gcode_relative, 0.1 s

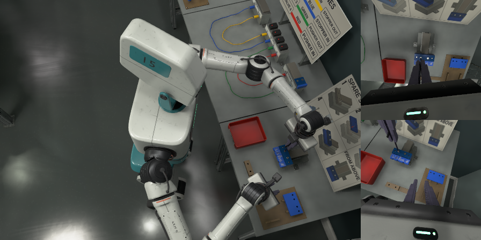R 497 -176 139, 44 32 -84, 59 -81 1, 24. L 549 9 159, -1 0 -100, 61 -79 -1, 4. Base. Camera 205 -489 1432, -9 39 -92, 99 17 -3

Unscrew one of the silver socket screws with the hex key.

T2 G91 G1 X0.0 Y-0.4 Z-0.2 A0.0 B0.0 C-11.5 S0.4
